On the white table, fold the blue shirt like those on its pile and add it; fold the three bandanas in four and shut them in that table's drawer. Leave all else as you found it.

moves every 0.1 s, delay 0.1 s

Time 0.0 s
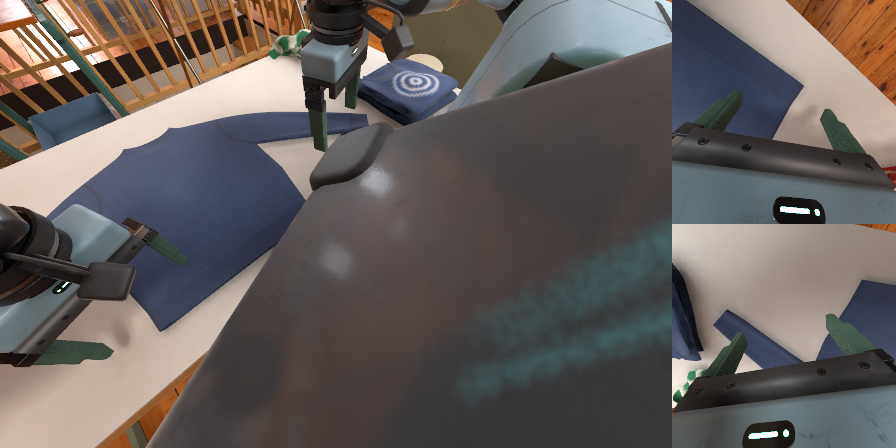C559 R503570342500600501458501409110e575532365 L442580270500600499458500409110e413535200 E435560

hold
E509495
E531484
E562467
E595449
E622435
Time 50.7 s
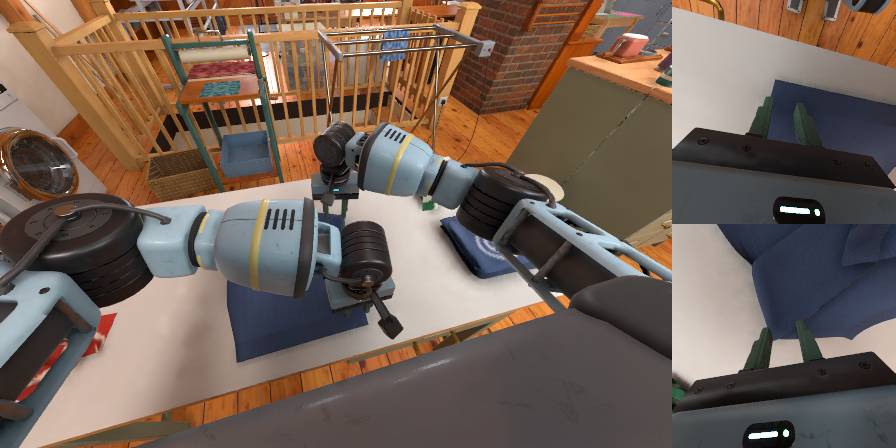C550 R502624362500600500400500494035e567569320 L513627300501600500403501475030e438556290 E485550

R500502500 L500500499
R501507499 L500504498
R502513498 L500509496
R502515498 L500511496
R501513498 L500510498
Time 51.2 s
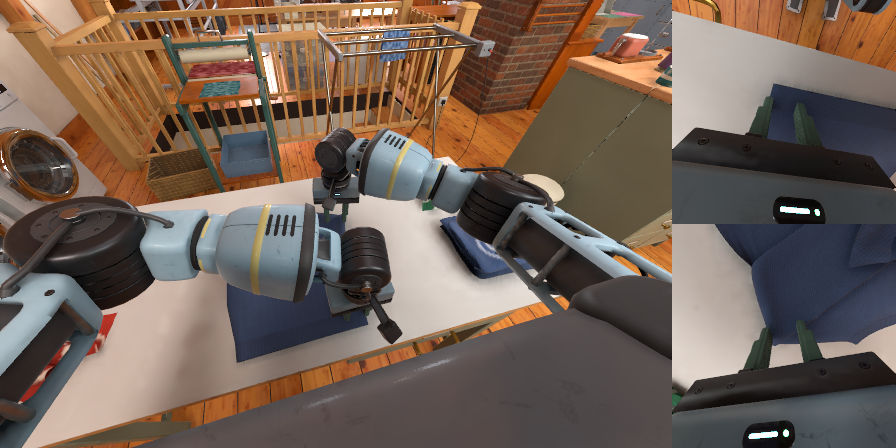C550 R503629362500600500400500494035e567571319 L513630298501600500403501475030e438558290 E485550

R500510499 L500508499
R500507500 L500508499
L500506499
L500504499
hold
R500502500 L500503500
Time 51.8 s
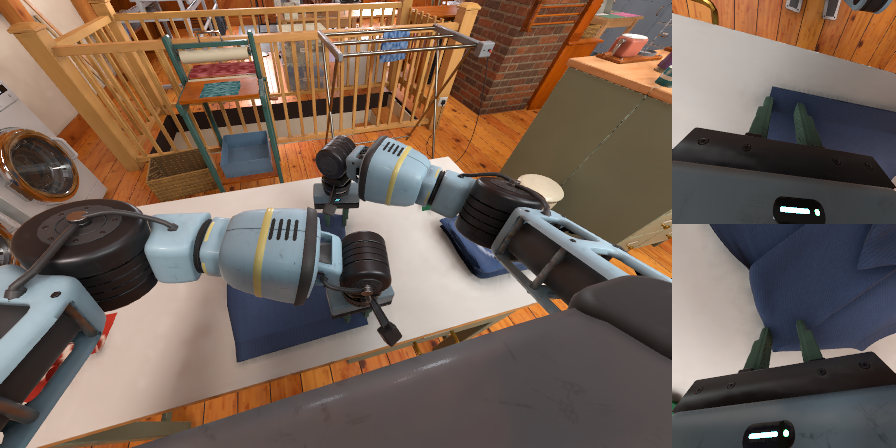C550 R503631362500600500400500494035e567573319 L513631299501600500403501475030e438558290 E485550

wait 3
R500503500
hold
hold
R500503500500500500490 L500503499499500500490
R500503500500500500490 L500503499499500500490
R500503500500500500490 L500503500500500499490
R501503500500500500490 L500503500500500499490
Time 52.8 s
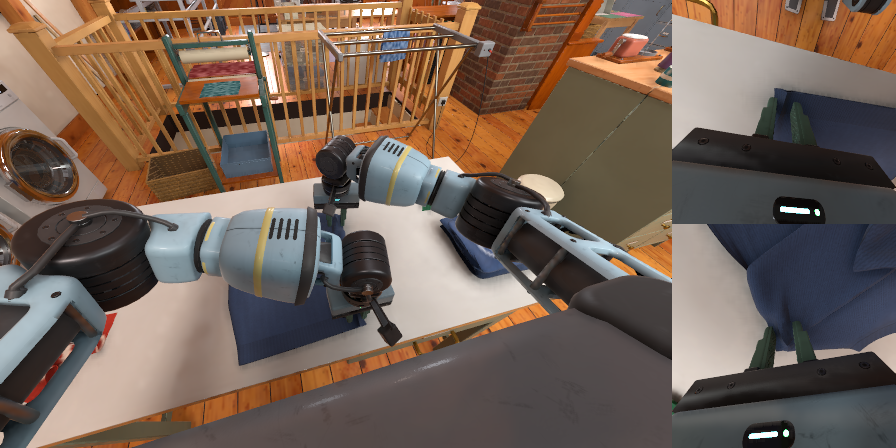C550 R503631362500600501400500494024e567573319 L513631298500600500403500475021e438558290 E485550

R501503500500500500490 L500503500500500500491
R501503501500500500492 L500503500500500500494
R501503500500500500492 L500503500500500499495
hold
hold
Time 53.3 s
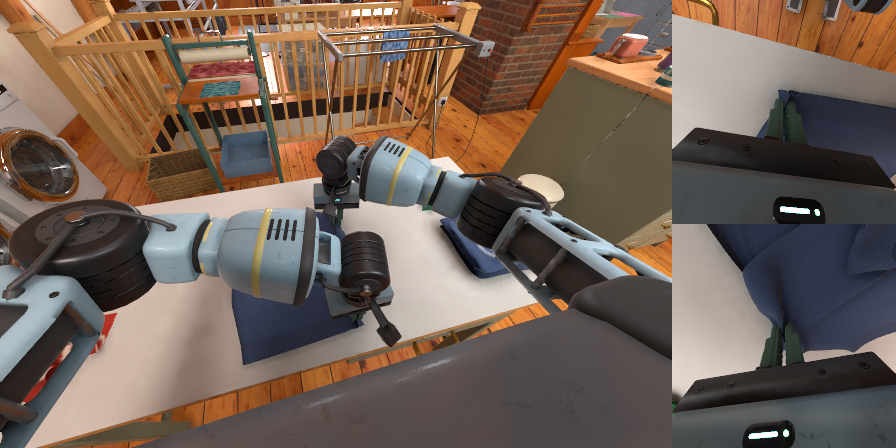C550 R503631362499600501400499494006e568573319 L513631298501600500403501475005e438558290 E485550

R501503500499500499500
L500503500499500500490
hold
L500503500500500500500
hold
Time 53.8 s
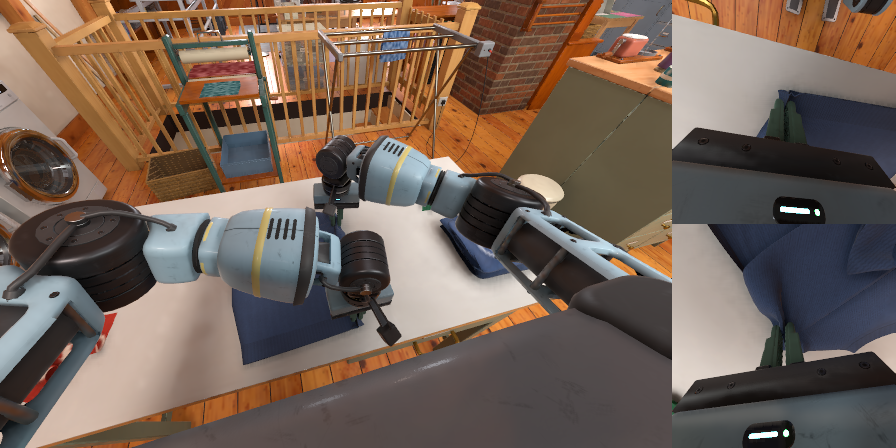C550 R503631362500600500400500494006e567573319 L513631298501600500403501475004e438558290 E485550

hold
hold
hold
hold
hold
hold
hold
hold
hold
hold
hold
hold
hold
R501504500
hold
R501503500
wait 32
R499499500501500498500 L500501500500500497500
R498494499503499496500 L500497500501500494500
R495488499504497493500 L498493500502499491500
R493485498505496491500 L497490499503499489500
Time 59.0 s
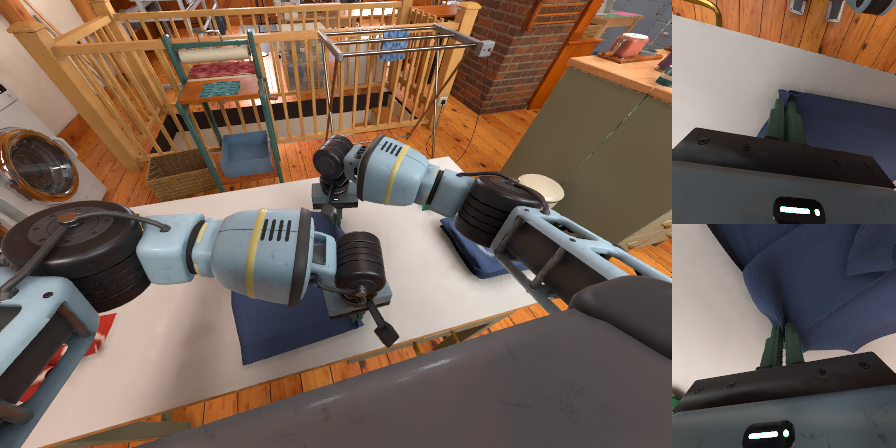C550 R502629361504600503400504493006e565571319 L513630298507600501403507475004e433558289 E485550

R492486498506496491500 L497491499503499488500
R492489498505496491500 L497494498503500488500
R491492498505495492500 L497496499503500487500
R490494497505495492500 L496496499503500487500
R490495496505495492500 L495497498503500488500
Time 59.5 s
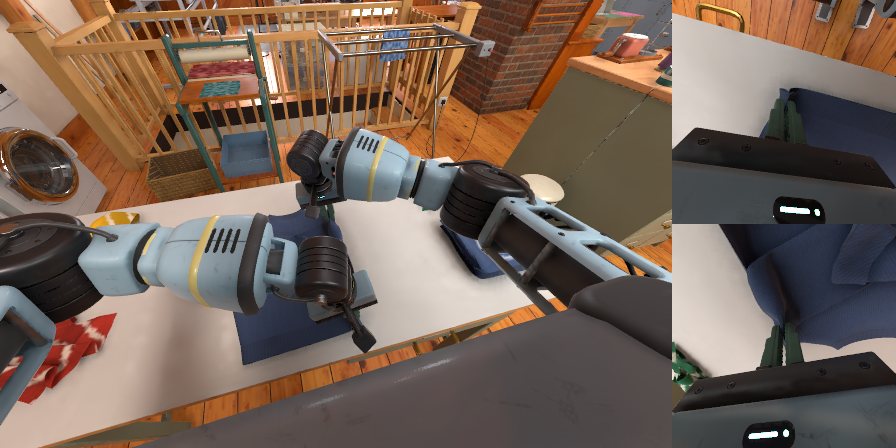C550 R498623360518597513403520487006e558567320 L511626298527596507407528475004e421560286 E485550

R490495497505495493500 L494498498503500488500
R490497497505495493500 L495498498503500487500
R489499497505495493500 L495499498503500487500
R489500496505495492500 L495500499503500488500
R490501497505496492500 L495500499503500488500
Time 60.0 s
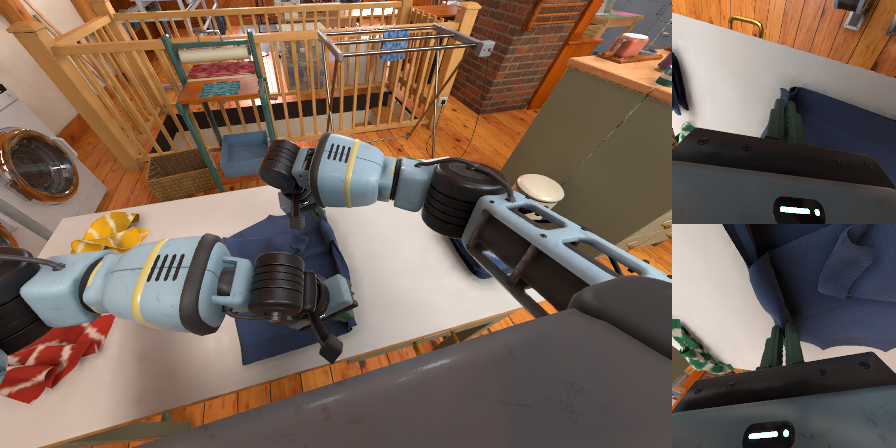C550 R492621358531592526409536480006e547565319 L508625297550586513417552478004e404568277 E485550

R490504497505496492500 L496502498503500487500
R490506497506496492500 L496503498504500487500
R490508497506496492500 L496504499504499488500
R490509497505496492500 L496505499503499488500
R492509497504497494500 L497505499502500490500
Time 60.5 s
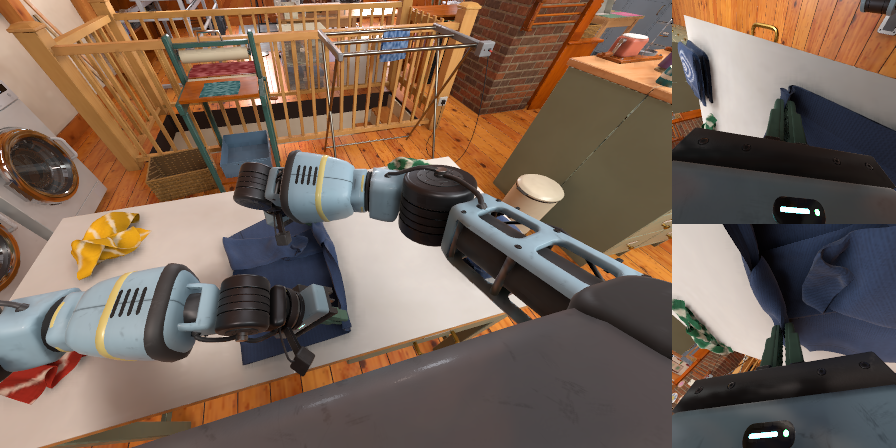C550 R487623357541584537416550478006e538565316 L506626296567572518430569481004e395575268 E485550

R494507498504498496500 L497504499502500493500
hold
L500500500500500499500
R500500501500500500500
hold
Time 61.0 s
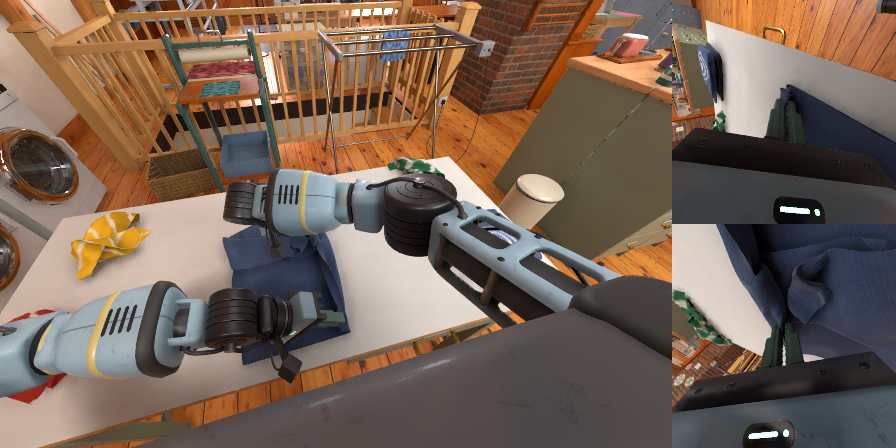C550 R484626356545579542421557478006e532567313 L505628296574564520438577483003e391578263 E485550

hold
hold
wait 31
R500500499
R499499499
L500499500
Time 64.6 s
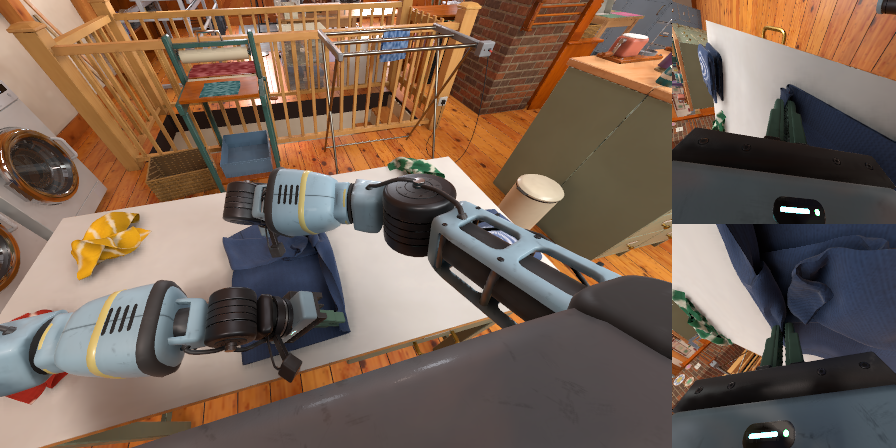C550 R484626356545579542421557478006e532567313 L505628296574564520438577483004e391578263 E485550

R498498500 L499498500
R497498499 L499497500
R497497499 L500497500
R498498499 L500498500
hold
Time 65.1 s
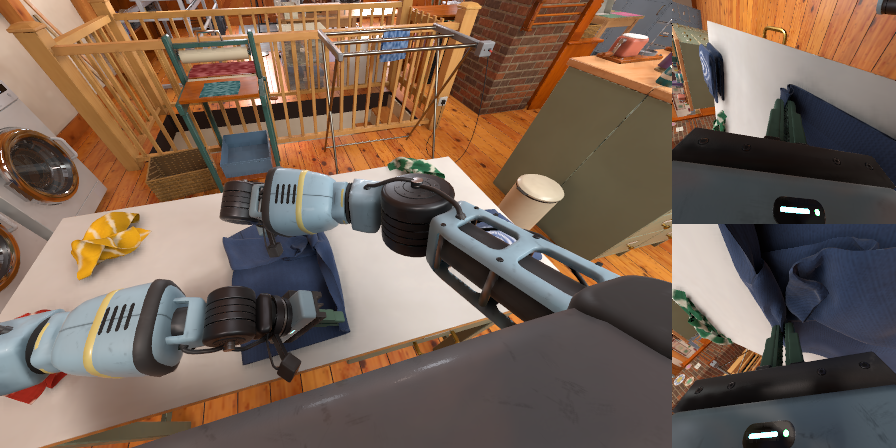C550 R483625356545579542421557478006e531566312 L504627296574564520438577483004e391578263 E485550

hold
L500499500
hold
L500500500
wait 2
R500499500500500500522 L500500500500500500519
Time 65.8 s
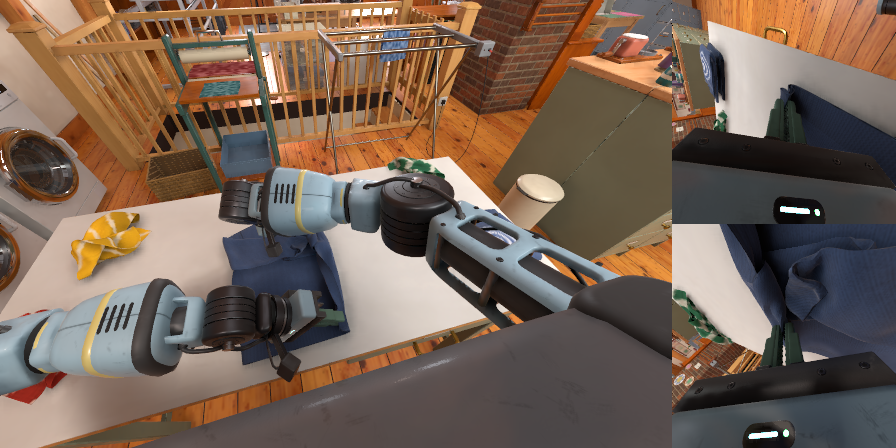C550 R483625355545579542421557478006e531566312 L504626296574564520438577483004e391577263 E485550

Le500496502
hold
L500500500
hold
hold
hold
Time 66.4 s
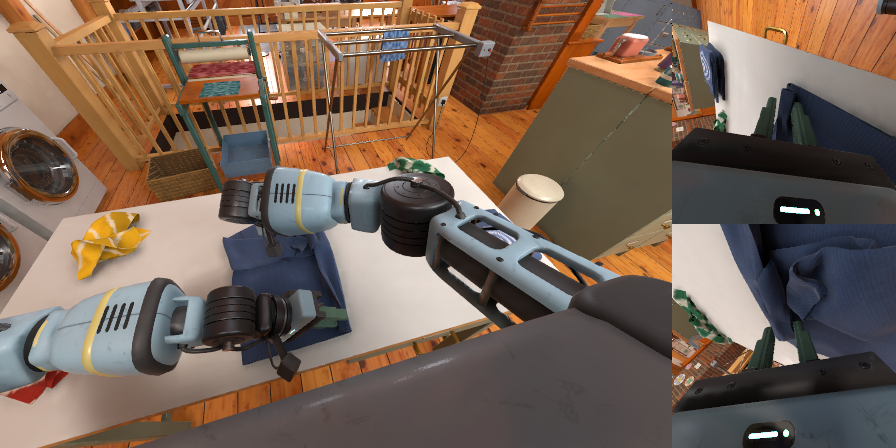C550 R483625355545579542421557478028e531566313 L504627296574564520438577483023e391577263 E485550

hold
R500499501499500502516 L500499500499500503516
R501498501499500505500 L500498500498500507500
R503497502498500507500e516495509 L501497500497500511500
R503497503497500509500 L501499500497500515500
R503497503497501511500 L501498501496500516500
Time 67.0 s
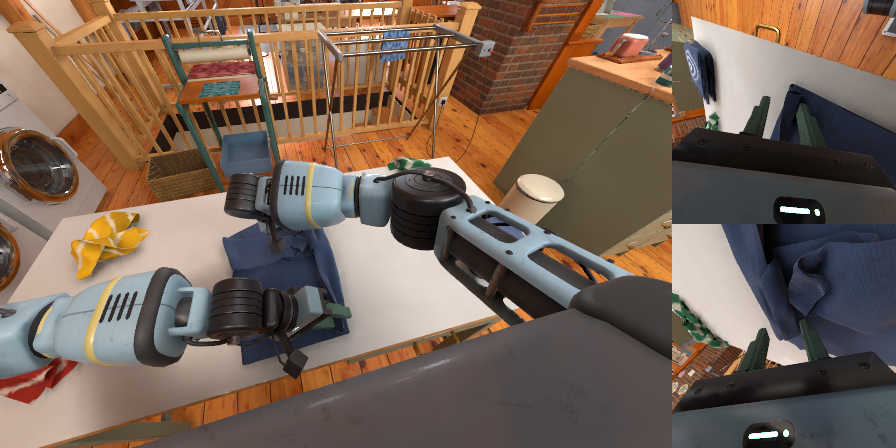C550 R483623356537584540416548476044e537565316 L505625296563576517427565480039e395572269 E485550

R502499502497501511500 L500498501496500515500
R502500502497500510500 L500500500496500515500
R501500502497500510500 L500501500496501516500
R501501502497501511500 L500502500496501516500
R501503502496501511500 L500503500496500516500
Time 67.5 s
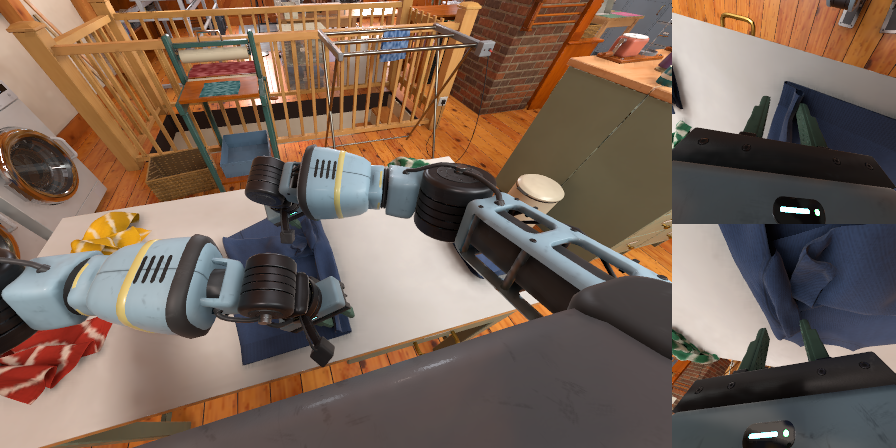C550 R484623357519592535407529475044e548566319 L505625296539592510411540477039e408563280 E485550

R501504502495500510500 L500505500496500515500e528484516
R501504502495500510500 L499505501496500515500e529486514
R500503502496501510500 L499504501496500515500
R499502501496501510500 L498504500496500515500
R495502499497500508500 L493503498497500512500
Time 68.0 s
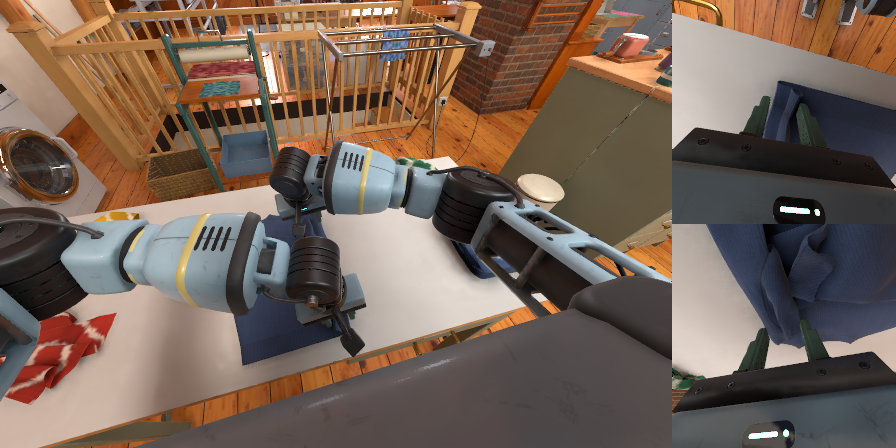C550 R484625358501596526404508475044e557570319 L504627296511599503404511475039e423557287 E485550

R489501497499499506500 L488501497498500508500
R483501495499499505500 L483501496499500505500
R481501494499500503500 L480501494499500504500
R480501494500500502500e484498498 L480501494499500503500
R481501495 L482501495
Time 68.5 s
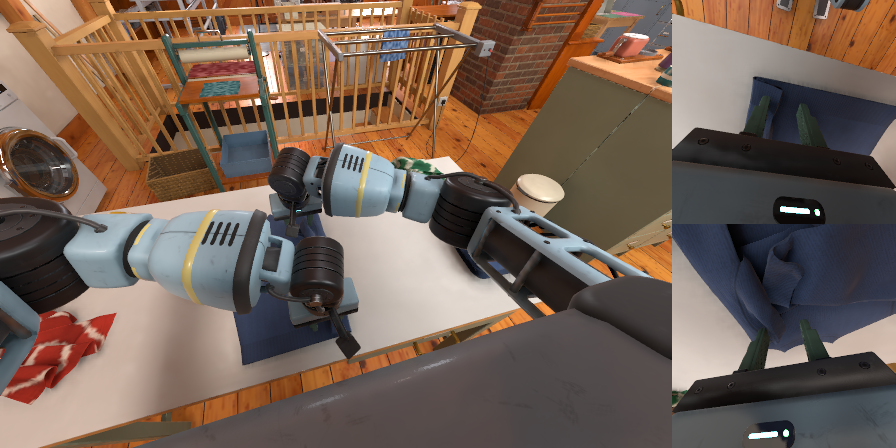C550 R476626356493597525403500474044e553571318 L496628293500600500403500474039e421555287 E485550

R485500496 L485500496
R489498496 L487498496
R494491497 L489492498
R496486497 L491487499
R498485497 L494486499
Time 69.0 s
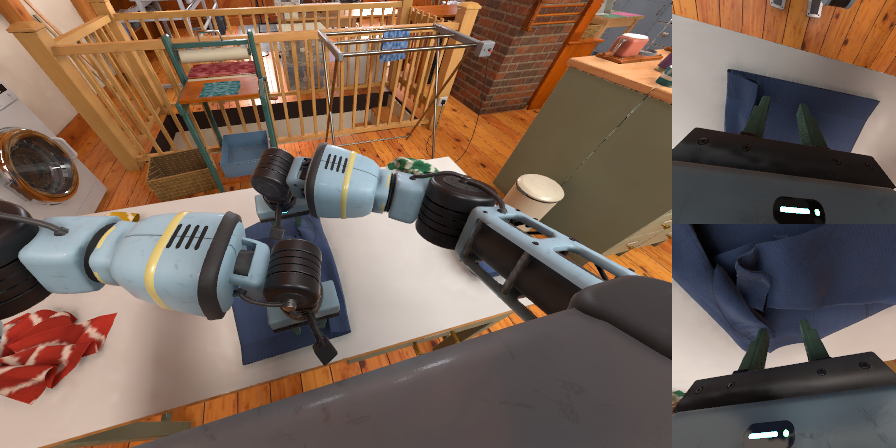C550 R470623354493597525403500474044e548569318 L489625292500600500403500474039e413552285 E485550

R499488497 L496488500
R501493499 L498493500
L499498500
R500500500
hold
hold
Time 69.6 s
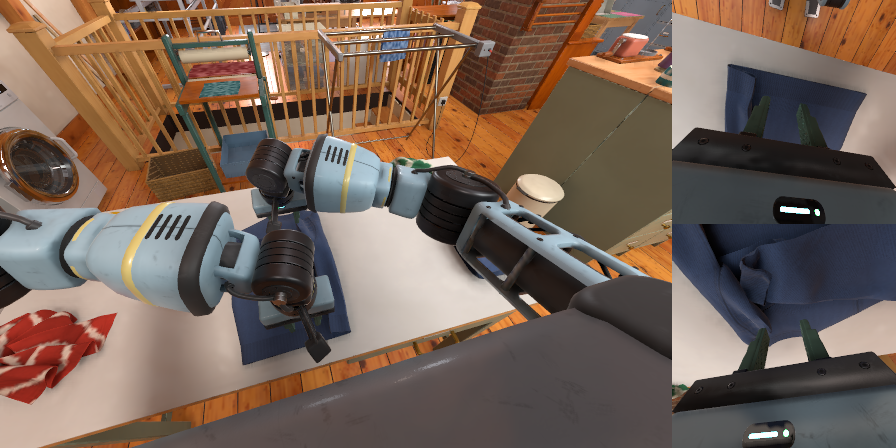C550 R470619353493597525403500474044e548568318 L487622292500600500403500475039e412550284 E485550

hold
R508497499499500499486 L490497497500500500497
R517493497498500499500 L478493495
R526489494497500499500 L466490493
R532488490496500499500e531495506 L458488493500499500500
R533489487495500499500 L456488494
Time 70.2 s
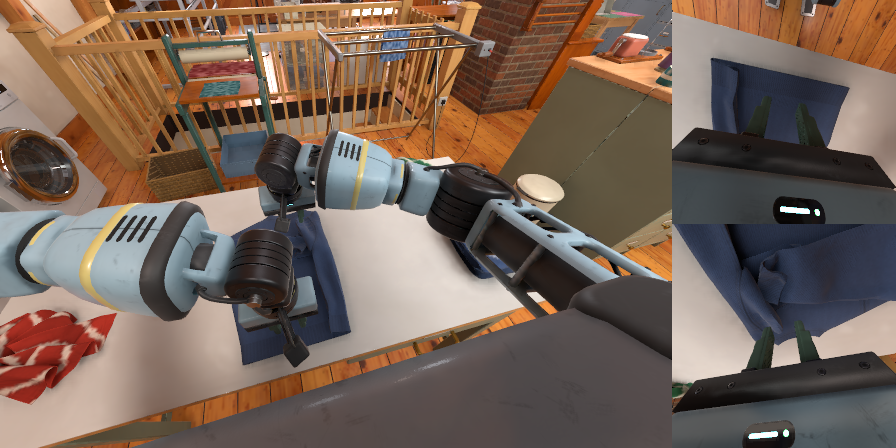C550 R479616351494597522403500474030e559567320 L476618290500600500403500474036e399547277 E485550

R531490485495500498500 L457490496e462488471
R528493483495500498500 L459493498
R526495480495500498500 L461496500
R523498477495500498500 L462498505500498501500
R521500475495500499500 L463500511500496501500
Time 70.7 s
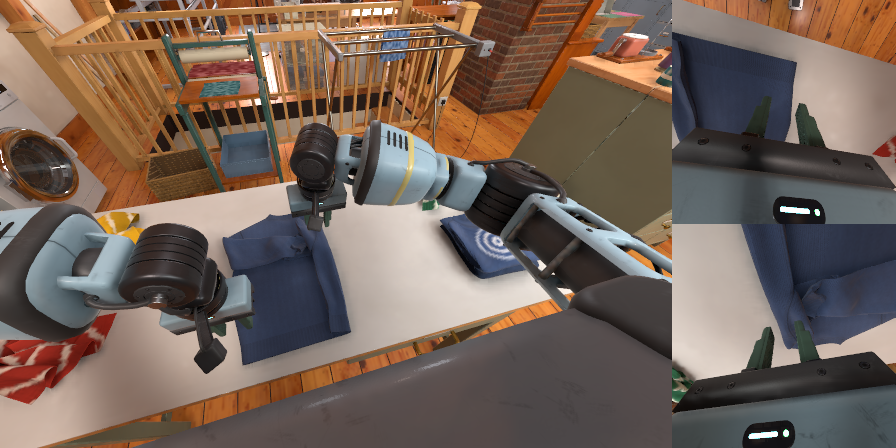C550 R495611342497599513403500474030e573567320 L453614288500600500404500473036e381543261 E485550

R521501473494500499500 L463500518500496500500
R520501471494500498500 L463500525500496500500
R518500468495500498500e516502497 L463500531500496501500e493497489
R516500467495500498500e515501497 L464501534500497501500e497496495
R513500472496500498500e511500498 L472500530500497500500
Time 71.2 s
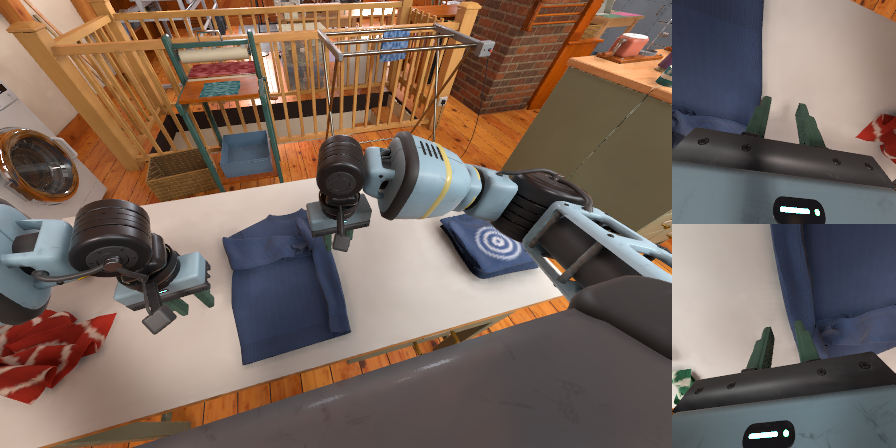C550 R505611326499600504403500474030e583569318 L433614301500600500406500466036e375542253 E485550

R509501479496500499500e507498499 L480500522
R504500488e504497500 L490500512501499500500
hold
hold
hold
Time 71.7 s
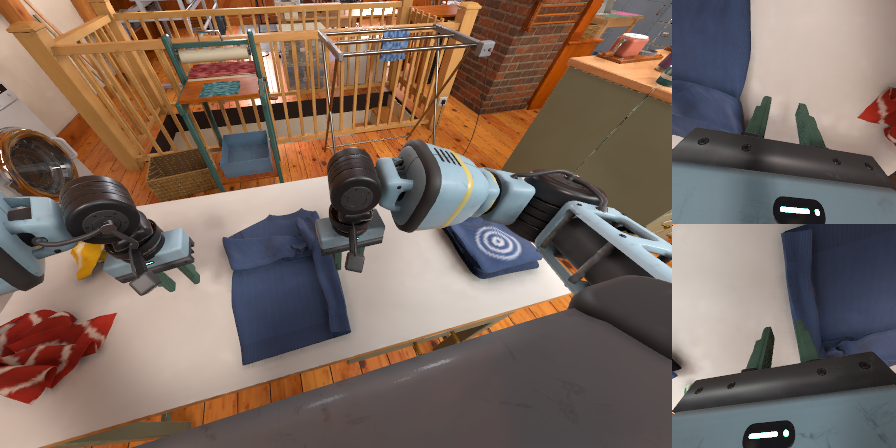C550 R508611318500600500403500474030e585569318 L425614309501600500407501464036e375543253 E485550

hold
R494500491 L501501510500499501500
R487501481 L501502521
R479503472e477494506 L503503530500498500500
R473504466e469493506 L503504536500497500500
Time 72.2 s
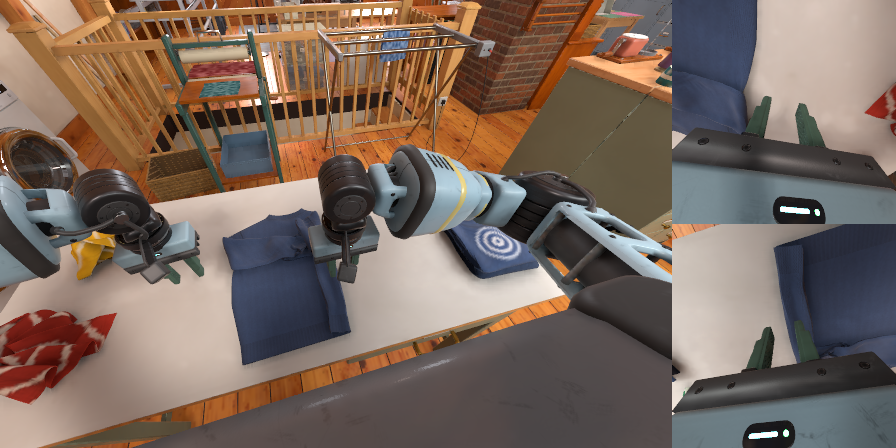C550 R504612312500600500403500474030e582569318 L426615315500600500407500463036e377543256 E485550

R469505464e462502503 L504505537500497500500
R467507466500500500500 L506506534500497500500
R466508471 L508507528500498501500
R465509475 L509506524501498501500
R464512477500500500500 L509508520501498500500
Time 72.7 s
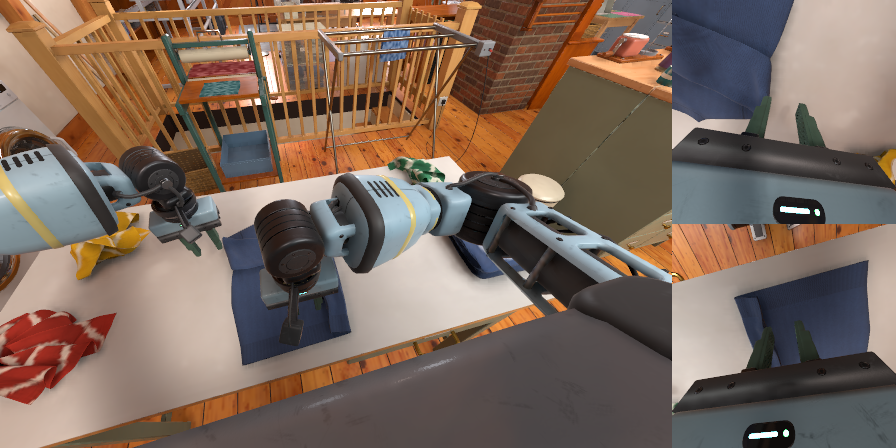C550 R487615295500600500403500474030e561570319 L429617332499600499409499458036e388545268 E485550

R462515478 L510509518501498500500
R461517480 L511510516500498500500
R462519483 L511510514
R468517487e471504487 L509508510501499500500
R477512492 L507506505501499500500
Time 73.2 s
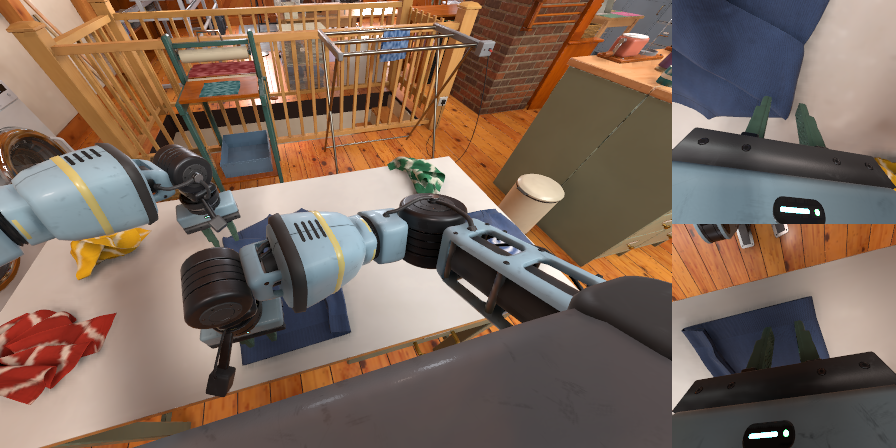C550 R465625283501600500403501474030e536576311 L435623342500600500411500455036e398550277 E485550

R487506497 L504504502
hold
hold
hold
R500501500 L500501500
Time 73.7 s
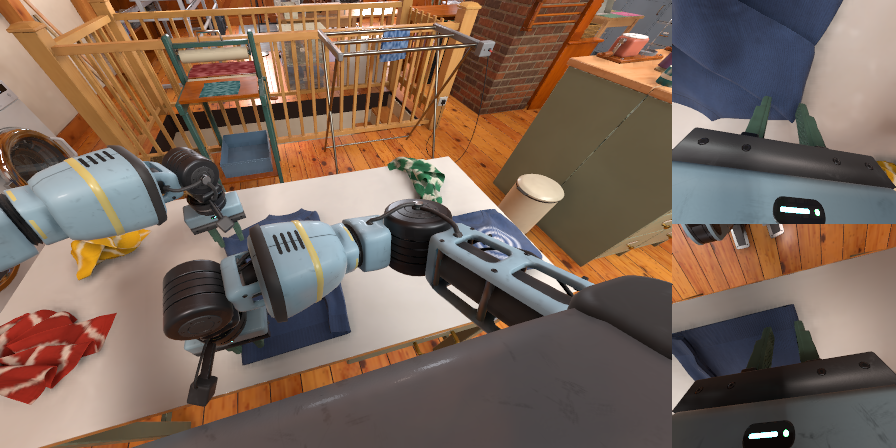C550 R461626282500600500403500474030e533576310 L436624342500600500411500454036e399551277 E485550

R500506499 L500507500
R500510499 L500513500
R500511499 L500515500
R500510500 L500513500
R500508500 L500510499
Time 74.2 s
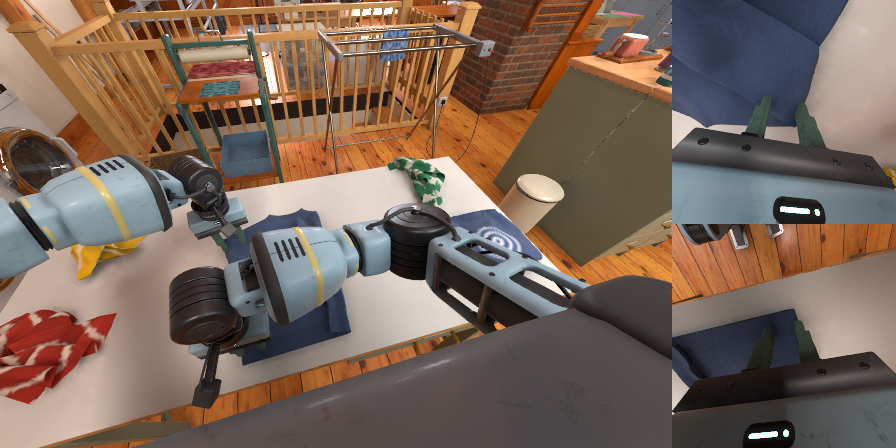C550 R461631282500600500403500474030e534578309 L436630342500600500411500454035e400554278 E485550

R500505500 L500508500
hold
R500503501 L500506499
L500505499
L500504499
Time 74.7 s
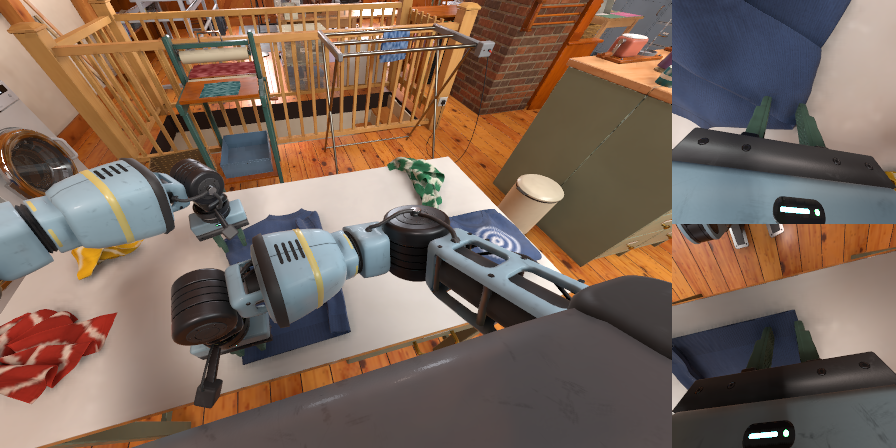C550 R461631282500600500404500474030e534579309 L436630343500600500411500454035e400554278 E485550

hold
L500503500
R500502500
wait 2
R500503501500500500490 L500503499500500500490
R500503501500500500490 L500503499500500500490
R500502500500500500490 L500503500499500500490
R500503500500500500490 L499503500499500500490
